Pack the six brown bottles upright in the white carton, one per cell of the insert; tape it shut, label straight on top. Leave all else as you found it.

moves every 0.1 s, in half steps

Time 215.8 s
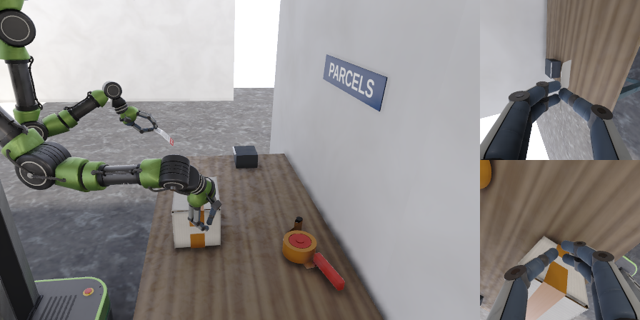C526 R476650451510599513436516425004t500489645i512510646m488510646e373599435 L402629592586550512450586493000t500506644i512493646m488494646e294618544

R505432573513414475500 L576488357499500506500
R504434575514414476500 L576488357499500506500
R505434573513416478500 L576488357499502506500
R505436570513420478500 L574488356499502506500
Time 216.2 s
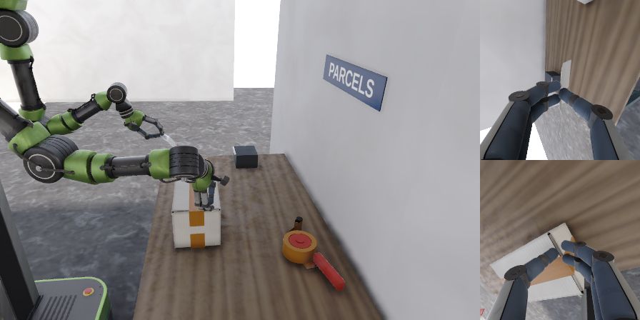C526 R477640462513596525479527406004t500489645i512510646m488510646e378594436 L414628570584553512447585493000t500506644i512493646m488494646e298618548

R504442563512428479500 L574488356499502506500
R503450553512438484500 L574488356499500506500
R502462540510452487500 L574488356499500506500
R499470530505464491500 L576488357499500506500
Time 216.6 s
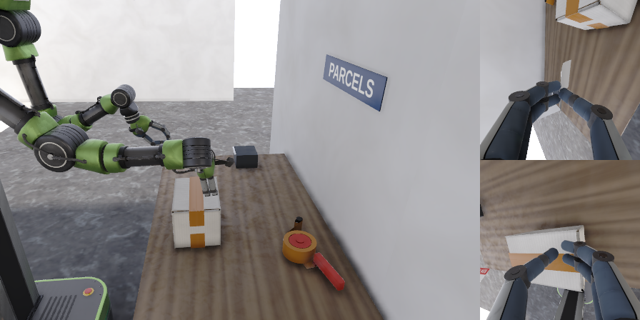C526 R478633471512593535512533406004t500489645i512510646m488510646e386586437 L427627548582556513444583492000t500506644i512493646m488494646e311617548

R498482520503478495500 L576488357498502508500
L576488357
L574488356498500508500
L574488356
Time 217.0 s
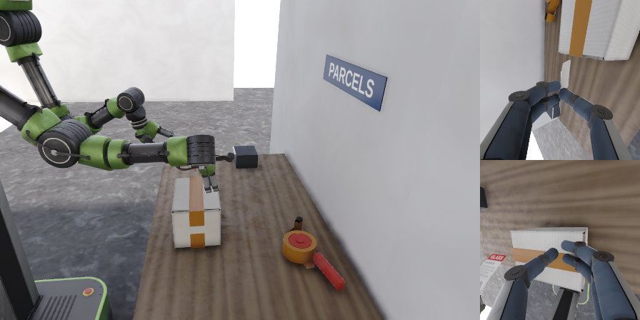C526 R478631472511593536519534408004t500489645i512510646m488510646e388584438 L439625526579560512441580492000t500506644i512493646m488494646e327614542

L574486356499500506500
L573488357499500506500
L573486362498502508500
L568488370
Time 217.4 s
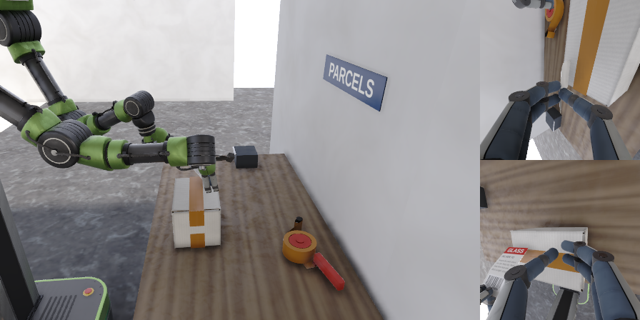C526 R478631472511593536519534408004t500489645i512510646m488510646e388584438 L452624504577563512438578491000t500506644i512493646m488494646e342607531

L556488391497502505500
L543492416498500503500
L526494448
hold
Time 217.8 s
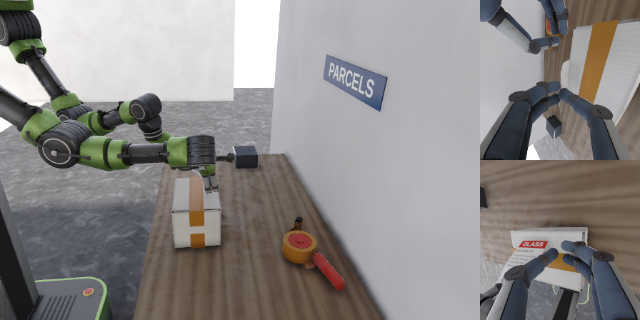C526 R478631472511593536519534408004t500489645i512510646m488510646e388584438 L459623491576564512436577491000t500506644i512493646m488494646e352598523

L502496492
hold
hold
hold
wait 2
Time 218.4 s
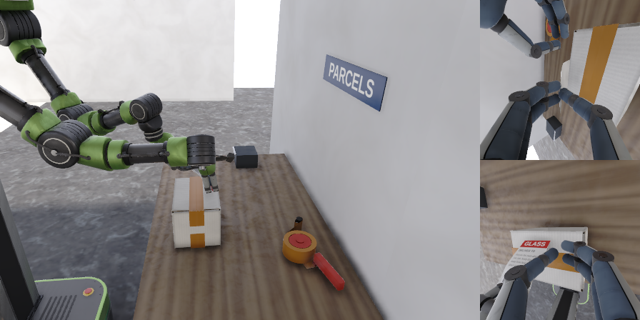C526 R478631472511593536519534408004t500489645i512510646m488510646e388584437 L459623490576564511436577491000t500506644i512493646m488494646e353598522

hold
L495498504
hold
hold
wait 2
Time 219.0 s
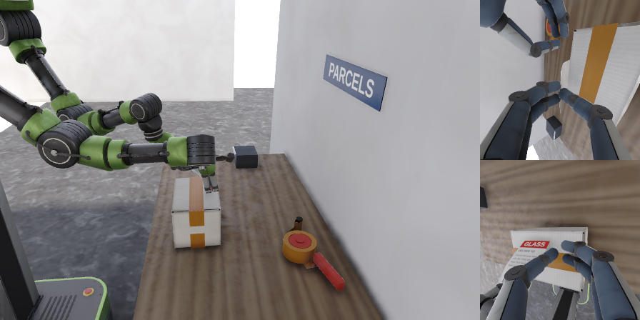C526 R478631472511593536519534408004t500489645i512510646m488510646e388584437 L459623490576564511437577491000t500506644i512493646m488494646e353598522

L496516502499500502500
R497498505 L492534502499500506500
R494500522 L487550502499500509500
R491504543 L484554500498500511500
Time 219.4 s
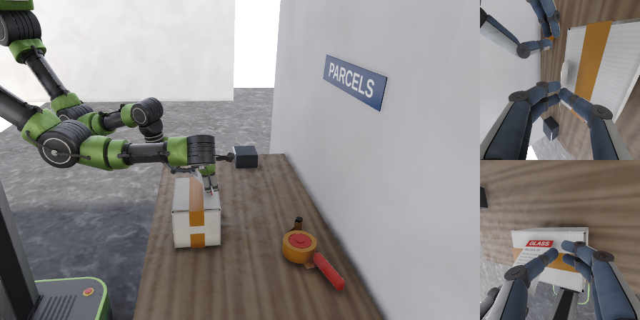C526 R478631473511593536519534408004t500489645i512510646m488510646e388584438 L458627490574566511435575490000t500506644i512493646m488494646e353598523

R488508567 L479554499498500511500
R486512582 L477550500498500511500
R485516591 L475546499
R486522590 L475544499
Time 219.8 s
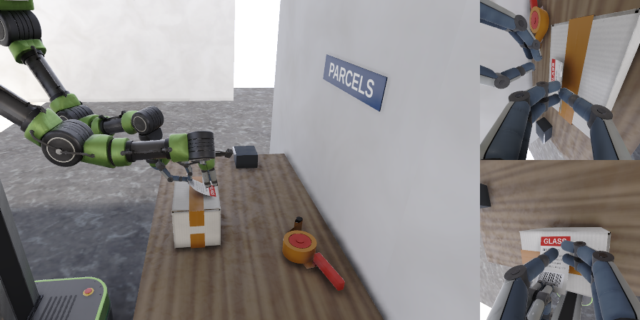C526 R476633484511593536519534408004t500489645i512510646m488510646e387585443 L455635490571570511431571490000t500506644i512493646m488494646e351599523

R487530573 L476542497
R489538554 L478540498499500502500
R492542533
R494542518 L490514501
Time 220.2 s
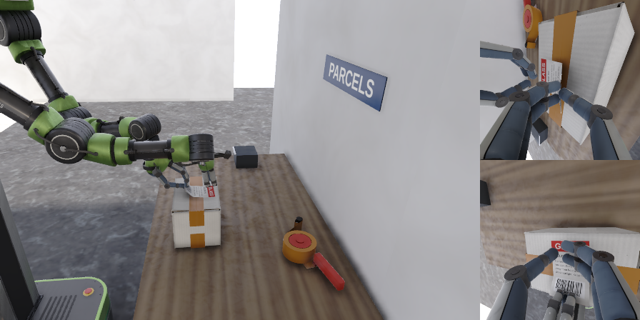C526 R475640494511593536519534408004t500489645i512510646m488510646e386586447 L452642490570571511430571490000t500507644i512493646m488494646e349601524

R495530509 L495506501
hold
hold
hold
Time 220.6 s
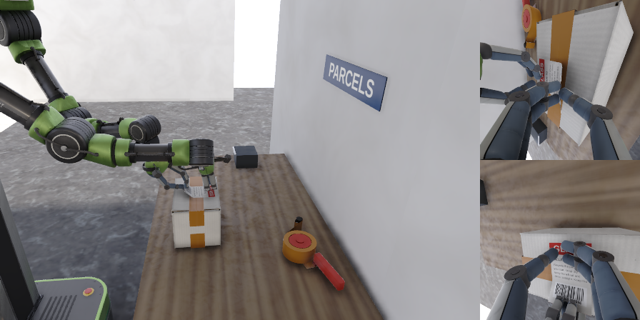C526 R475643495511593536519534408004t500489645i512510646m488510646e387585448 L452642490570571511430571490000t500507644i512493646m488494646e348601524

hold
R497498501
hold
R497500501
R497504501
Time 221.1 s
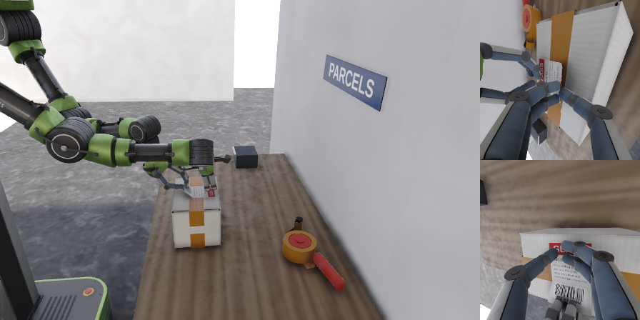C526 R475643495511593536519534408004t500489645i512510646m488510646e387585448 L452642490570571511430571490000t500507645i512493646m488494646e348601524

R497508501
R496510502
R496512502 Lt500493497i500507497
R496512502
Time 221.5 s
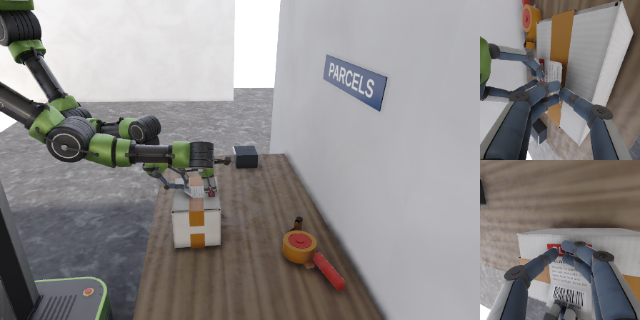C526 R475645495511593536519534408004t500489645i512510646m488510646e387585448 L452642490570571511430571490000t500507645i512493646m488494646e348601524

R497512501
R497514501m500501501
R495516501
R496496502m500504503
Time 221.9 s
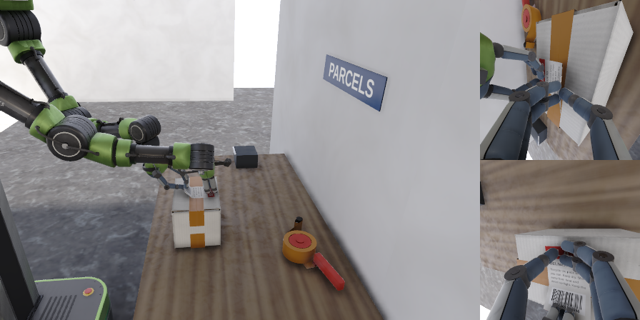C526 R475646494511593536519534408002t500489645i512510646m488506644e388584448 L452643490570571511430570490000t500507645i512493646m488494646e348601524

Rm500506504
Rm500508504
Rm500508503
Rm500508503 L496498502
Rm500508503
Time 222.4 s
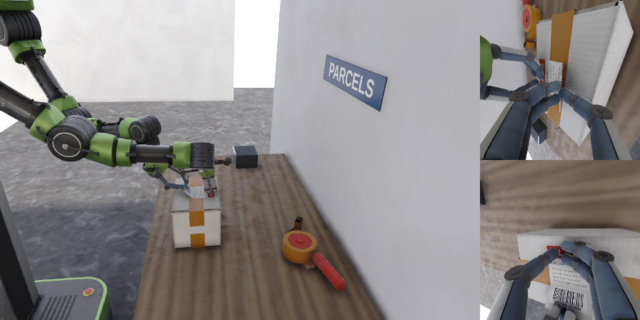C526 R475645495511593536519534408003t500489645i512510646m488508646e388584448 L452643490570571511430570489000t500507645i512493646m488494646e348601524

R495502501m500508503
R492508502m500509503
R489514503
R487514502
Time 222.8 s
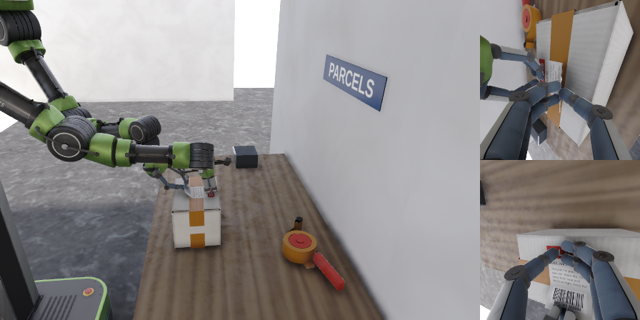C526 R475646495511592536519534408003t500489645i512510646m488508645e387584448 L452643490570571511430571490000t500507645i512493646m488494646e348601524

Rm500510503
R489512503500500500500m500511504
Rm500512505
Rm500513505
Rm500514506
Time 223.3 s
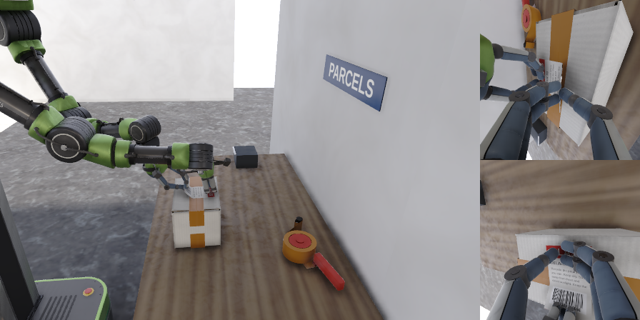C526 R475646495512592536519534408003t500489645i512510646m488507645e387585448 L452643490570571511430571490000t500507645i512493646m488494646e348601524

Rm500515506 Lt500494498i500505498m500505498
Rm500516506 Lt500498499i500502499m500502499
Rm500516506 Lt500501500i500499500m500499500
Rm500517506 Lt500502500i500498500m500498500
Rm500517507 Lt500503500i500496500m500497500
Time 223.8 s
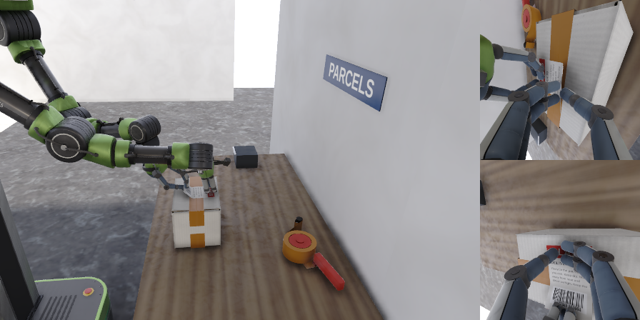C526 R475646495512592537519534408003t500489645i512510646m488508645e387585448 L452643490570571511430571490000t500509645i512492646m488493646e348601524

Rm500518507 Lt500504500i500495500m500495500
Rm500519507 Lt500511500i500490500m500489500
Lt500512500
Rm500520506 Lt500511500
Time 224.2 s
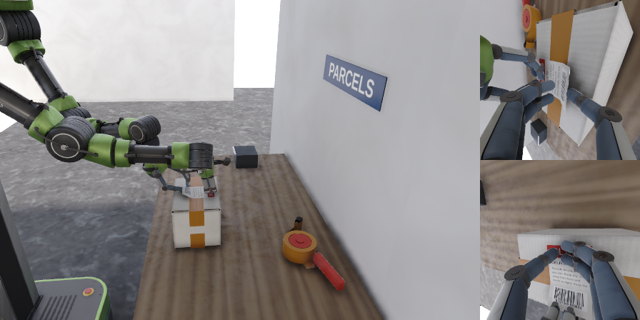C526 R475646495512592537519534408003t500489645i512510646m488508646e387585448 L452643490570571511430571489020t500520646i512483646m488483646e348601524

Lt500507500i500497501
Rm500521507 Lt500504499
L493498500
Rm500522507 L488496500t500500499
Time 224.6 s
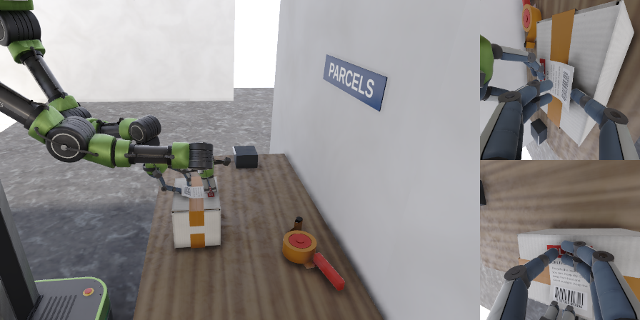C526 R475646495512592537519534408003t500489645i512510646m488508646e387585448 L452643490570571511430571489027t500525645i512481647m488481646e348601524

L486496501t500499500
Rm500523507 L482496499t500498500
L482496499t500497501
L487496499t500497501
